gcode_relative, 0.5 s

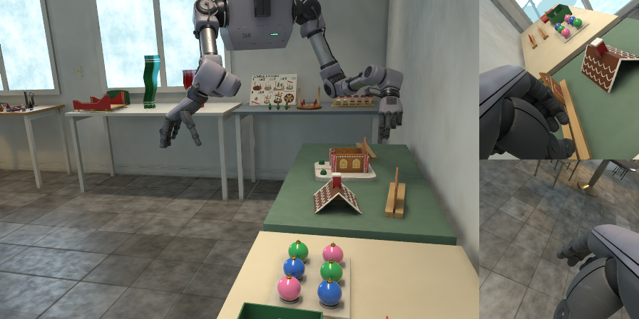R 569 -421 1038, 17 -1 -99, -57 -82 -9, 96, tips 15 -12 123, 26 105 124, 5 106 125, -16 106 122, -40 102 103. L 524 304 984, 7 -6 -100, -84 53 -9, 17, tips 15 -31 124, 22 -63 125, 5 -63 125, -11 -40 66, -27 -38 59. Base. Camera 1746 -539 1299, -94 24 -26, 26 97 -5

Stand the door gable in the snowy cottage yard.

T2 G91 G1 X0.0 Y0.0 Z0.0 A0.0 B0.0 C0.0 S16.4
M100 (base) 75.9 -85.1 0.0
